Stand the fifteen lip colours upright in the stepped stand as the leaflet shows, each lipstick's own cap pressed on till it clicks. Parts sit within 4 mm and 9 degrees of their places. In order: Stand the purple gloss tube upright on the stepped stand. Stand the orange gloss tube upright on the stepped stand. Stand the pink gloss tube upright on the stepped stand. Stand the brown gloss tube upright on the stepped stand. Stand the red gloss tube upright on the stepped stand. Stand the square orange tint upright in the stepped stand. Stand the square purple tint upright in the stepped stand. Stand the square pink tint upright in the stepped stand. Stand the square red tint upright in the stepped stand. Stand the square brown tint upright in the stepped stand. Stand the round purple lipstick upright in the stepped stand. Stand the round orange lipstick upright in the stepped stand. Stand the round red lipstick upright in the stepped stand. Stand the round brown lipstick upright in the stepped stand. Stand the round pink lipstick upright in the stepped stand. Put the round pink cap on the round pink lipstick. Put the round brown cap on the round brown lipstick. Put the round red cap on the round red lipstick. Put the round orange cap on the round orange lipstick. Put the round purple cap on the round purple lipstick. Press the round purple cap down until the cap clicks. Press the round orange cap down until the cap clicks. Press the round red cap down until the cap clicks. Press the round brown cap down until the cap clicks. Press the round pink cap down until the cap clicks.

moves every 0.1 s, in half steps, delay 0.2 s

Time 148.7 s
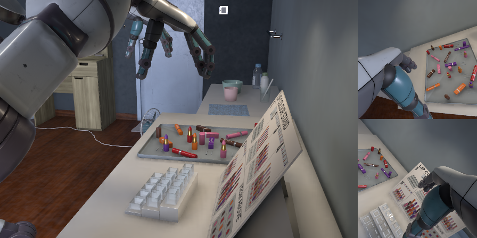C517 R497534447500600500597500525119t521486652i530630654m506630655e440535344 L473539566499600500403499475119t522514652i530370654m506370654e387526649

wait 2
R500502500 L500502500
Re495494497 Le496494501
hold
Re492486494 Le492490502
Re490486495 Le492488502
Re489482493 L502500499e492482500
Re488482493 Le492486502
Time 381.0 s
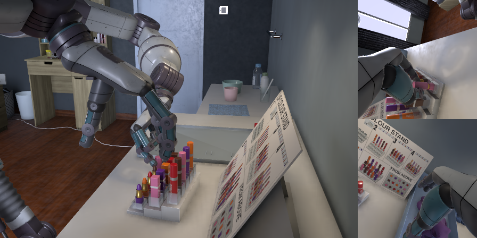C517 R478554387500600500598500478119t521486652i530630654m506630655e368497313 L486600473536582456573504568003t523457652i524423654m509445578e464521616

hold
hold
Lt501492498i501510497
L500500500t500499500i500502500
Lt500501500i500499500
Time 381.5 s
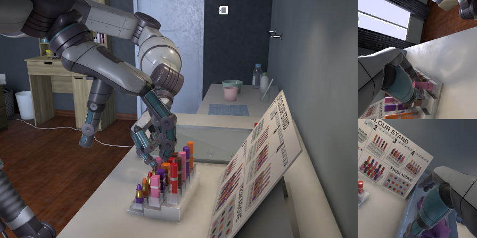C517 R478554387500600500598500478119t521486652i530630654m506630655e368496313 L486601473536582456573504568003t523457652i524423654m509445578e464521616

hold
Lt500500499i500499500
Lt500501500i500499500
Lt500504500i499496500
Lt500509501i499493500m500501506
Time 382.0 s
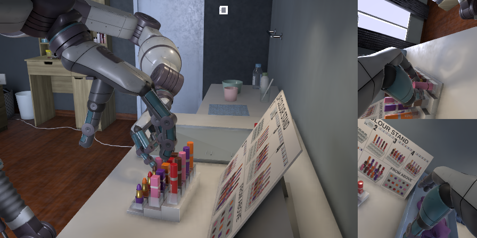C517 R478554387500600500598500478119t521486652i530630654m506630655e368496313 L486601473536582456573504568006t522459652i524421655m509445578e464521616

Li499494500m500502509
Lt499506500i499497500m500501511
Lt499503500m500500508
hold
Lm499500503
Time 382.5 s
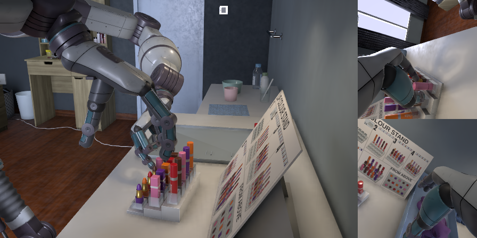C517 R478554387500600500598500478119t521486652i530630654m506630655e368496313 L486601473536582456573504568017t522468653i523414655m509446589e464521616

hold
hold
L500502500m500499501
hold
hold
hold
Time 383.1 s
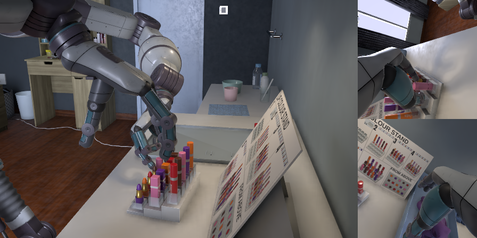C517 R478554387500600500598500478119t521486652i530630654m506630655e368496313 L486601473536582456573504568019t522469653i523414655m508446593e464521616

hold
L500494500
L500478500
L501456504
L499436511500496500500
L497426530501488502500
L494432562501474504500e447448562
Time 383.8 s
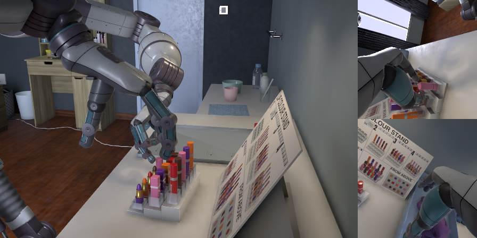C517 R478554387500600500598500478119t521486652i530630654m506630655e368496313 L486593474537582456573504569019t522469653i523414655m508446593e463517618

L492450592504462505500e420444582
L491466609504458505500e400452586
L490480614502460506500e390458581
L490490614502464506500
L492494613504466505500
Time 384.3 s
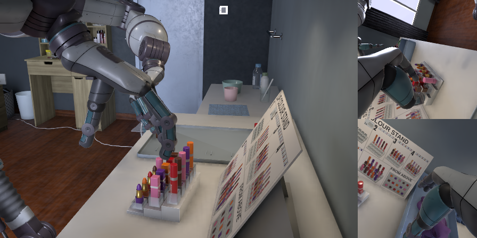C517 R478554388500600500598500478119t521486652i530630654m506630655e368496313 L484581497545585471548505588019t521469653i523414655m508446593e442505637

L491500611504468505500
L491502611504468505500
L491506611504466505500
L493510615504464505500
L492516613504462505500
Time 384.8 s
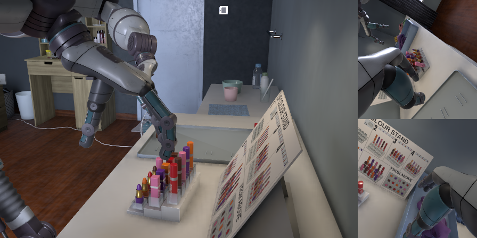C517 R478554387500600500598500478119t521486652i530630654m506630655e368496313 L482580527547587487519504598019t521469653i523414655m508446593e412495651

L493526611504460505500e406470515
L494540604504456507500e420484511
L496554591504458507500
L498566563505470503500
L498568534504482501500
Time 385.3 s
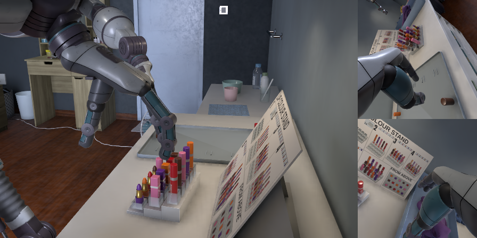C517 R478554387500600500598500478119t521486652i530630654m506630655e368496313 L480589556543590506482502598019t521469653i523414655m508446593e389488655

L499554511
L501536504
L500516500500500500500
hold
hold
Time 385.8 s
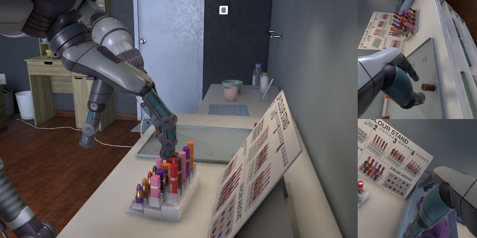C517 R478554387500600500598500478119t521486652i530630654m506630655e368496313 L479601561542590511474500597019t521469653i523414655m508446593e392491655

L500500500
L500504500
L502514499
L502524499
L501528502
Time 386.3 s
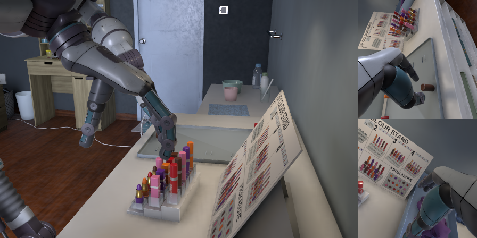C517 R478554387500600500598500478119t521486652i530630654m506630655e368496313 L479602560542590511474500597019t521469653i523414655m508446593e392491655

L501528502
L500522500
L499516498
hold
hold
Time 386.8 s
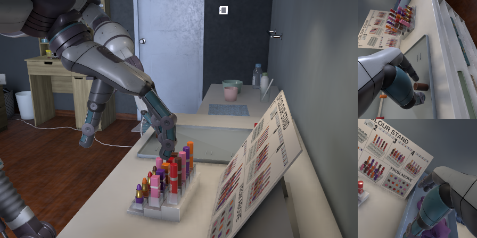C517 R478554387500600500598500478119t521486652i530630654m506630655e368496313 L480608560542590511474500597019t521469653i523414655m508446593e396494654

hold
Lt500498500i500502500
Lt500496500i500504500
hold
Lt500496500i501504500
Lt500497500i501504500
Lt500497500i501504500
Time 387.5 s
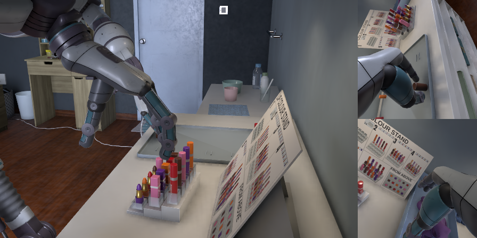C517 R478554387500600500598500478119t521486652i530630654m506630655e368496313 L479608560542590511474500597014t522466653i523418655m508446593e396494654

Lt500497500i500504500
Lt500497500i500504500
Lt500497500i500504500
Lt499497500i500504500
Lt500496499i501504499m500500499
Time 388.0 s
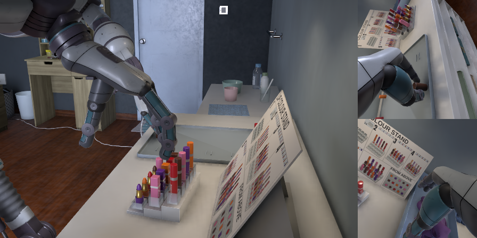C517 R478554387500600500598500478119t521486652i530630654m506630655e368496313 L479608560542590511474500597007t522462653i524423655m508445593e396494654

Lt501490497i502510497m500501496
Lt502484495i503516494
Lt502484495m500500496
L500490500t502483495i502516495m500500496
L500466500m500500496
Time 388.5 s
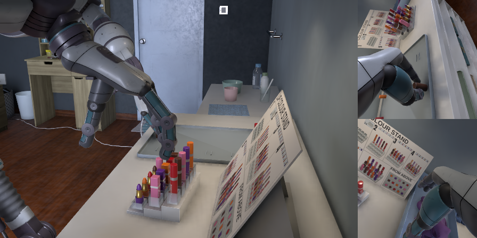C517 R478554387500600500598500478119t521486652i530630654m506630655e368496313 L479608560542590511474500597003t521460653i525426654m508446590e396494654

L508440493m500500496e474488504
L527424477m500500496
L548426457
L562448429t504483495m500500496
L566470414
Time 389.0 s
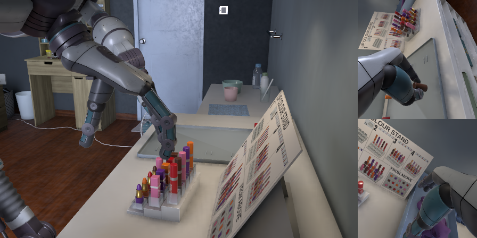C517 R478554388500600500598500478119t521486652i530630654m506630655e368496313 L483595558542590511474500597004t520460653i524426655m509446584e395492654

L553484413501498498500
L537484414501496496500m500499498
L523484401500494494500
L516484387500492494500
L512484378502492491500
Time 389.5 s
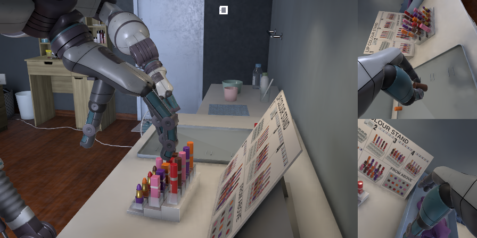C517 R478554387499600500598500478119t521486652i530630654m506630655e368496313 L497589536543590513473500596004t521460653i524426655m509445580e422498647

L505484377502492491500e626532427
L497484378501492489500e626534412
L491484378501490489500
L480484377501490489500
L470488379502490487500e615554374
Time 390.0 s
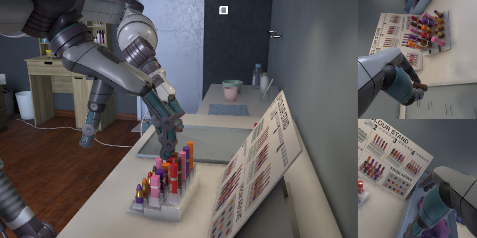C517 R478554387499600500598500478119t521486652i530630654m506630655e368496313 L499585505548586517465500594004t521460653i524426655m509445579e455507627

L461488382502488485500e608556359
L452492387504486484500e598564346
L442498396504484484500e581572336
L439510408504484484500e562574336
L448534432504486486500e535574364
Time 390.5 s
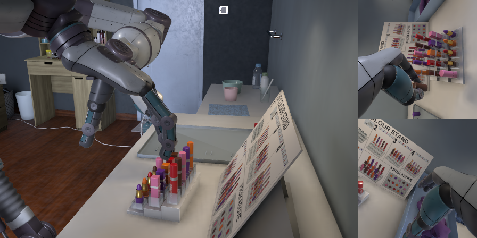C517 R478554387500600500598500478119t521486652i530630654m506630655e368496313 L490581475555580524455503589004t521460653i524426655m509445579e482522591

L464552456503490489500e513566404
L482554480502494493500e500548452
L494542495e495528483
L499522502
hold
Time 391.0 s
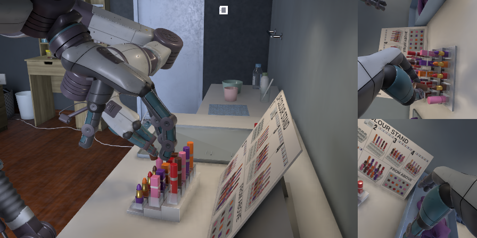C517 R478554387500600500598500478119t521486652i530630654m506630655e368497313 L481590462559574531447506585004t521460653i524426655m509445579e486536570

hold
hold
L502502499
L502506499498500499500
L502510499
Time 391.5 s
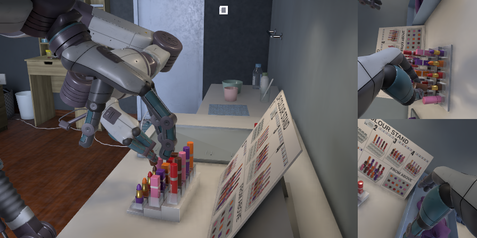C517 R478554387500600500598500478119t521486652i530630654m506630655e368497313 L481592462559574531447506585004t521460653i524426655m509445579e485537570

L500512500t504483495i502515495
L499512498
L498512499
L498512499
L498510499
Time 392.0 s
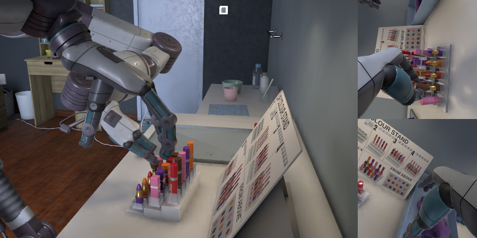C517 R478554387500600500598500478119t521486652i530630654m506630655e368497313 L481595462560574531447508585004t522460653i524426655m509445579e485539570

hold
L502504501
hold
L505502503
L507502504499500502500
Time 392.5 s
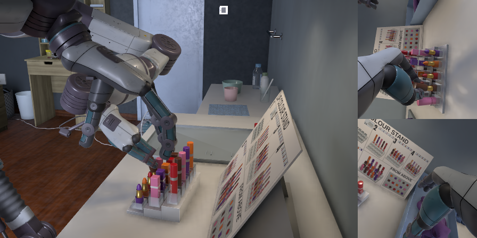C517 R478554387500600500598500478119t521486652i530630654m506630655e368497313 L481597462560574531447508585004t522460653i524426655m509445579e484540571

L507502504495500510500
L507500504491500517500e494482535
L508500506488500522500
L508502506487500525500
L506508505488500524500
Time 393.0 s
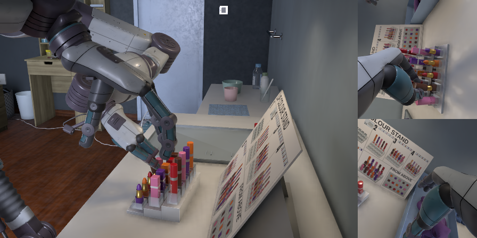C517 R478554387500600500598500478119t521486652i530630654m506630655e368496313 L483597462553580527447507584004t522460653i524426655m509445579e483537577

L507508502489500520500
L504510501491500513500
L502512501
L500510500
hold
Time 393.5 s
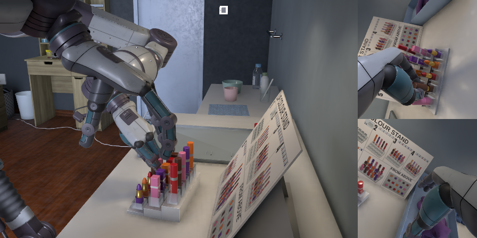C517 R478554387500600500598500478119t521486652i530630654m506630655e368496313 L483600463539590520445505584004t522460653i524426655m509445579e480536584

hold
hold
Lt502491498i501508498
Lt500499500i500501500
L500502500t500501500i500499500
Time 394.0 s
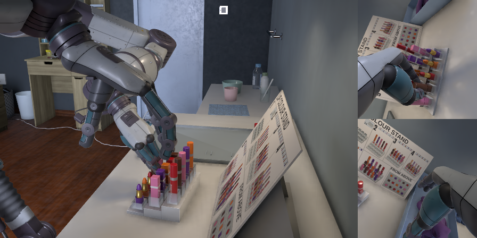C517 R478554387500600500598500478119t521486652i530630654m506630655e368496313 L483601463539590520445506584004t522460653i524426655m509445579e480536585

hold
Lt500501500
Li500499500
Lt500504500i499496500
Lt500509500i498490500m500500502
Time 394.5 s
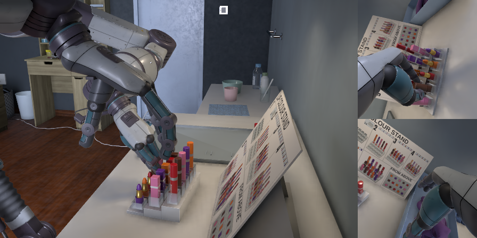C517 R478554387500600500598500478119t521486652i530630654m506630655e368496313 L483601463539590520445506584007t522462653i524424655m509445579e480536585

Lt500508500i499492500m500501509
Lt500504500m500501506
Lm500500504
Lt500499500m500502505
hold
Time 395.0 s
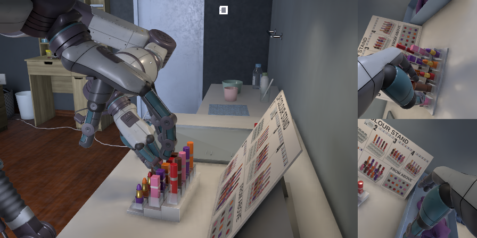C517 R478554387500600500598500478119t521486652i530630654m506630655e368496313 L483601463539590520445506584019t521470653i523415655m509446586e480536585

Lm500501504
Lm500499502
Lm500499502
Lm500499502
Lm500499502
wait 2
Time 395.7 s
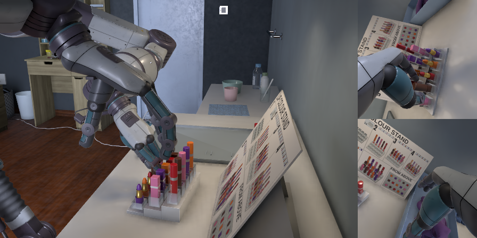C517 R478554387500600500598500478119t521486652i530630654m506630655e368496313 L483601463539590520445506584018t521469653i523415655m509446593e480536585

L500494500e508490498
L500476500
L506454505
L515434516501496498500
L533438540501490498500e499456532
L557458566503480495500e486458552
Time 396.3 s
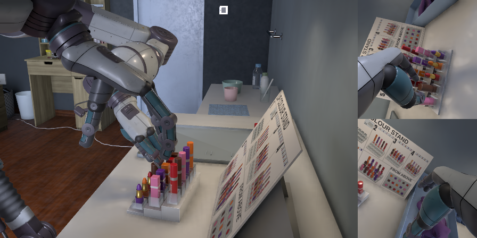C517 R478554387500600500598500478119t521486652i530630654m506630655e368497313 L485592464540590520445506583018t521469653i523415655m509446593e481531586

L576482588502474493500e473466564
L582496594504472493500e468474568
L583504596505474494500e465478565
L582502594505476496500e466476560
L580504595503476497500e465476558
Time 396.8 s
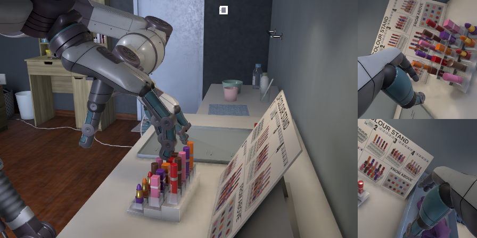C517 R478554388500600500598500478119t521486652i530630654m506630655e368496313 L503587486539587530429507570018t521469653i523415655m509446593e475523602

L582502594503478497500e466476554
L583502596503478497500e466476548
L583504596503478497500e469478543
L583504596503478497500e472478538
L582504594504480499500e476482530
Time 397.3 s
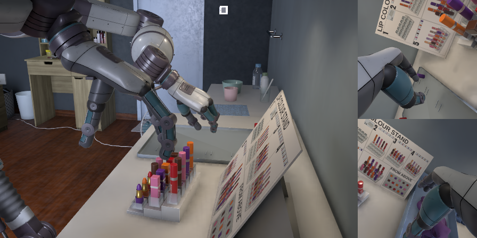C517 R478554387500600500598500478119t521486652i530630654m506630655e368496313 L524588512533585541416507554018t521469653i523415655m509446593e466516615

L585502596504480499500e478484525
L583504596504478501500e485484519
L583504596504478501500
L584502594502478501500
L585504596502476501500
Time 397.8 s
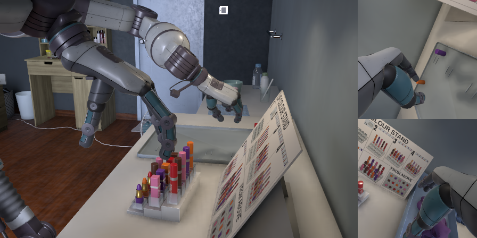C517 R478554387500600500598500478119t521486652i530630654m506630655e368496313 L545589537524584549407505537018t521469653i523415655m509446593e461512621

L585504596504474501500e508494493
L584506594505472503500e516494485
L586508593505468503500e524500476
L575520584503468503500e527508471
L556542563503476503500
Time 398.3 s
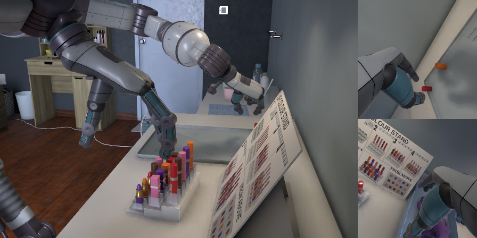C517 R478554387500600500598500478119t521486652i530630654m506630655e368496313 L567590563508582556401501513018t521469653i523415655m509446593e463511619

L537548539502486501500
L515548516502494499500
L502534501
L499516496
hold
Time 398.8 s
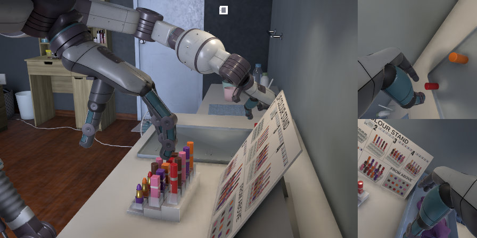C517 R478554388500600500598500478119t521486652i530630654m506630655e368496313 L575601573499582558400499500018t521469653i523415655m509446593e467516614

L500500500500500500500
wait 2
L499512498
L499522498
L500530500
L502528501
